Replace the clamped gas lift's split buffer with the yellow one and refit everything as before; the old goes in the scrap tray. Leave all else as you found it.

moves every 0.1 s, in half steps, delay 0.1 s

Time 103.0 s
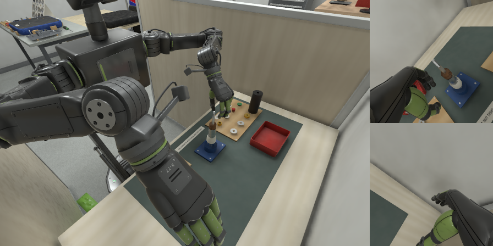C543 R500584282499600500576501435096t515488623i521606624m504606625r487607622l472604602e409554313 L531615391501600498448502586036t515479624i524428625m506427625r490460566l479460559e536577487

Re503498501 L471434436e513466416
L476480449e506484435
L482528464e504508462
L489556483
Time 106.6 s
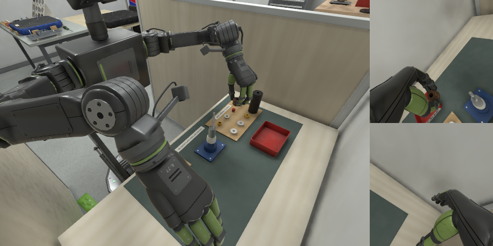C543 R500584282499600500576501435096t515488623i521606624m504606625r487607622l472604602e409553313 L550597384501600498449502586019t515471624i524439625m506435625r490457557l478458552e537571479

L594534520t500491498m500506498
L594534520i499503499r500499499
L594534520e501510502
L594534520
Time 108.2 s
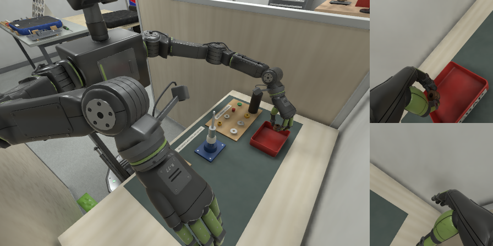C543 R500584282499600500576501435096t515488623i521606624m504606625r487607622l472604602e409553313 L600641395501600498448502586020t515472625i524439625m506435625r490457557l478458551e537589472

hold
L498496501
L498508501
L499528498
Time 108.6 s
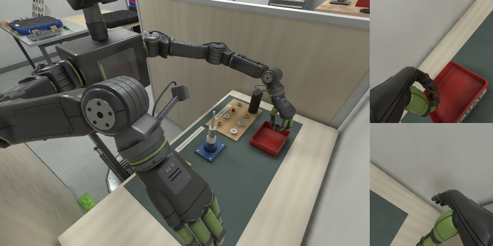C543 R500584282499600500576501435096t515488623i521606624m504606625r487607622l472604602e409553313 L600642395501600498448502585020t515471625i524438625m506435625r490458557l478458552e536590472

L498542497
L498544497
L496538498
L497528499
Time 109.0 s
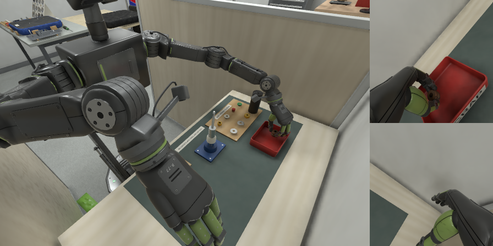C543 R500584282499600500576501435096t515488623i521606624m504606625r487607622l472604602e409553313 L600652394501600499448502586020t515471625i524438625m506435625r490458557l478458552e536594469

L497514499
hold
L497500502
Lt500492498i499503499m500506498
Lt500491498r500499499l500500499
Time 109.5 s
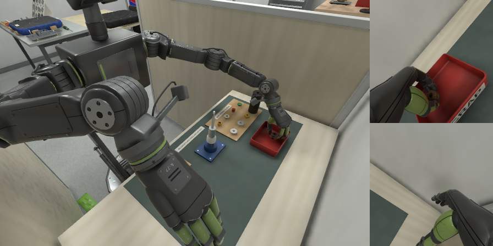C543 R500584282499600500576501435096t515488623i521606624m504606625r487607622l472604602e409553313 L600653394501600498448502586019t515471624i523439625m506435625r490457557l478458551e535595469

Lt500496499i500502500m500503499
Lt500501500i501500500m500499500r500501500l500500501
L498498501t500503500i500497500m500498500r500501501l500500501
L498496501t500504500i500495500m500496500
L498482501t500507500i500490500m500493500r500500502l500500501
L498458501t500505500m500495500r500501504l501501503
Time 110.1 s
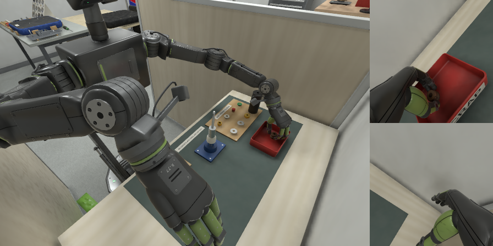C543 R500584282499600500576501435096t515488623i521606624m504606625r487607622l472604602e409553313 L600653394501600499448502586026t515475624i524435625m506432625r490458558l478458552e535595469

L498430501t500503500i500495500l500501503
L497406502l501502505e509456511
L493392500t500501500i500499500m500499500r500500502e508450512
L485390495r500500502e507452507
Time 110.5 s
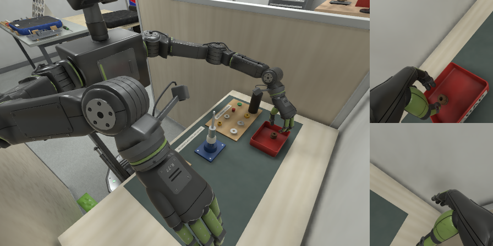C543 R500584283499600500576501435096t515488623i521606624m504606625r487607622l472604602e409553313 L600635394501600498448502585035t515479624i524429625m506428625r490459562l478460557e537586472

L467396490i500499500r500500502l500500502
L447404484r500500502
L430412481r500500502
L424418478r500500502
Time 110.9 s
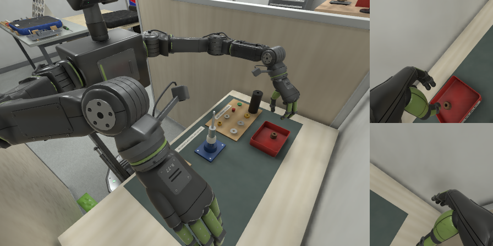C543 R500584282499600500576501435096t515488623i521606624m504606625r487607622l472604602e409553313 L592617392501600498448502585037t515479624i524428625m506427626r490459564l478461559e538580475

L421422477
L421424477r500501501
L417430475e501466490
L411438472e500468488
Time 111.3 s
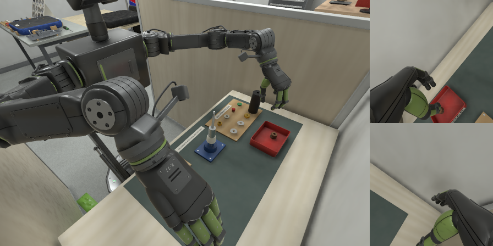C543 R500584282499600500576501435096t515488623i521606624m504606625r487607622l472604602e409553313 L575600387502600498448502585037t515479624i524428625m506427626r490460566l478460559e538574477

L403450472e500472481
L399462472e499478477
L397470469e499482477
L394482468498502501500e499484469
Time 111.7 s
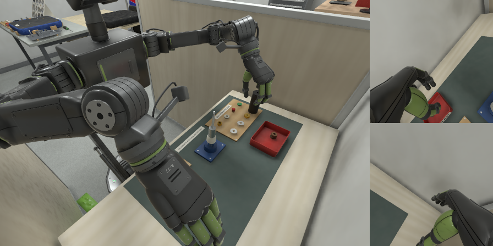C543 R500584282499600500576501435096t515488623i521606624m504606625r487607622l472604602e409553313 L552590379502600498448502585037t515479624i524428625m506427626r490460566l478460559e537567473

L394492468
L392498469
L394506468501500502500
L395516470
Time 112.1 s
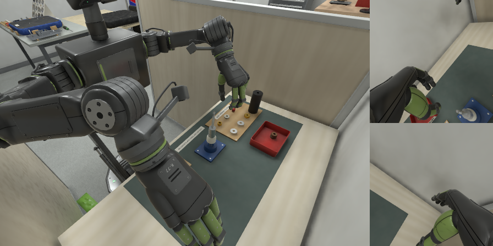C543 R500584282499600500576501435096t515488623i521606624m504606625r487607622l472604602e409553313 L533590373502600498448503586037t515479624i524428625m506427626r490460566l478460559e537565467

L399530472
L404544473e491502446
L414560477e489510445
L422572479e491526449
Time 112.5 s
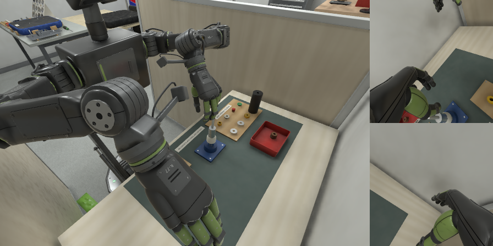C543 R500584282499600500576501435096t515488623i521606624m504606625r487607622l472604602e409554313 L510599365502600498448502585037t515479624i524428625m506427626r490460566l478460559e535565452

L432582482
L439586482
L441590486
L441590486
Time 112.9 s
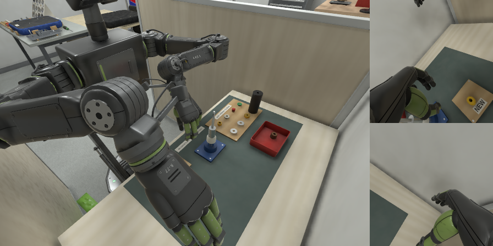C543 R500584282499600500576501435096t515488623i521606624m504606625r487607622l472604602e409554313 L496618361501600498448502585037t515479624i524428625m506427626r490460566l478460559e532574441

L445588488
L452588488e479550464
L464578492
L481560496
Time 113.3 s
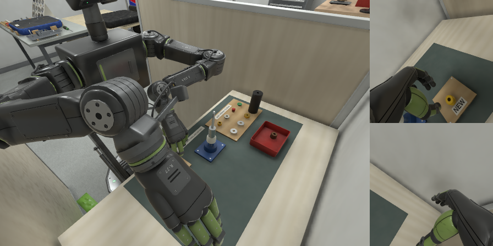C543 R500584282499600500576501435096t515488623i521606624m504606625r487607622l472604602e409553313 L486637358502600498448502585037t515479624i524428625m506427626r490460566l478460559e528585433

L493536500
L499514503
hold
hold
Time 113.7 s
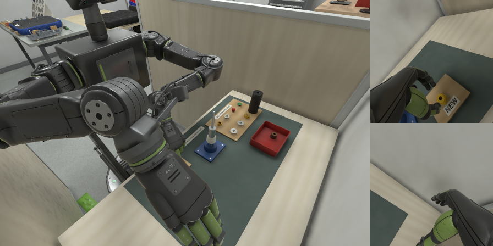C543 R500584282499600500576501435096t515488623i521606624m504606625r487607622l472604602e409553313 L485642357502600498448502586037t515479624i524428625m506427626r490460566l478460559e527589433

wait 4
L502496503
hold
hold
hold
L497514502
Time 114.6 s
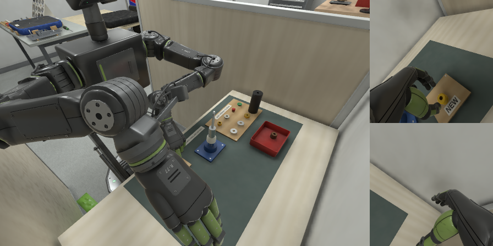C543 R500584282499600500576501435096t515488623i521606624m504606625r487607622l472604602e409553313 L485642357502600498448502586037t515479624i524428625m506427626r490460566l478460559e527588433

L497528502
L498538504
L499538503
L499530503e496516500
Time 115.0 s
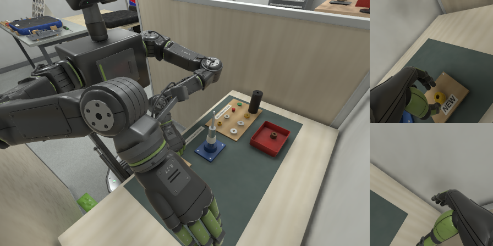C543 R500584282499600500576501435096t515488623i521606624m504606625r487607622l472604602e409553313 L485648358502600498448502585037t515479624i524428625m506427626r490460566l478460559e526593433

L499518503t500494500i500505500m500506500e500502500
L499508503t500498500i500501500m500501500e500502500
L498502501t501493499i499502500m500503499r500500499l501500499
Lt500495500i500504500m500506500r499500500l501501500
